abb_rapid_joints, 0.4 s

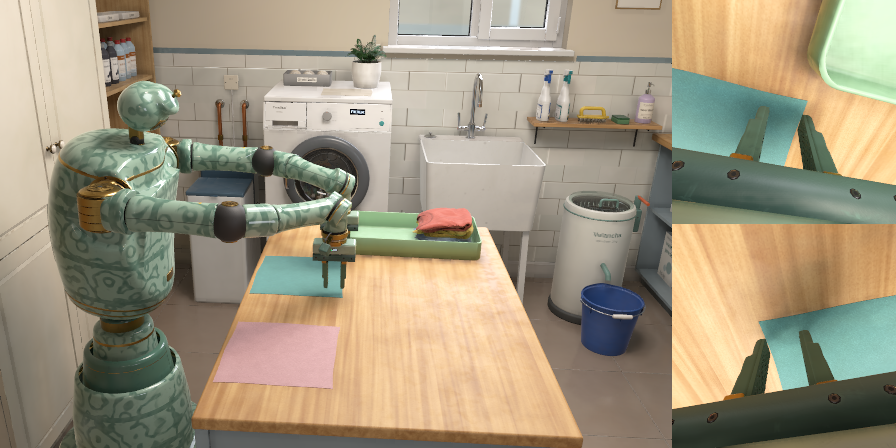R joints 99 12 -94 53 123 -103 -16, 636 -107 33, 0 0 -100, -100 1 0, 33. L joints 98 11 -91 51 122 -104 -19, 640 104 35, 1 -1 -100, 100 -3 1, 33. Torso joints 258. Base. Camera 703 -1603 778, -4 93 -36, 100 5 1
T_ROB_R: MoveAbsJ [99.3,11.6,-94.2,53.2,123.3,-102.5,-16.0], vmax, fine, tool0;
T_ROB_R: g_MoveTo 33.3;
T_ROB_L: MoveAbsJ [98.1,10.6,-91.2,50.9,121.8,-104.0,-18.6], vmax, fine, tool0;
T_ROB_L: g_MoveTo 33.0;
Set_torso [258.4];
Set_base [0.0,0.0,0.0];

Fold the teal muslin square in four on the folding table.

T_ROB_R: MoveAbsJ [97.4,11.7,-94.2,53.0,121.2,-100.6,-17.0], vmax, fine, tool0;
T_ROB_L: MoveAbsJ [96.3,10.2,-91.1,49.5,119.7,-102.1,-20.3], vmax, fine, tool0;
Set_base [0.0,-0.2,0.0];
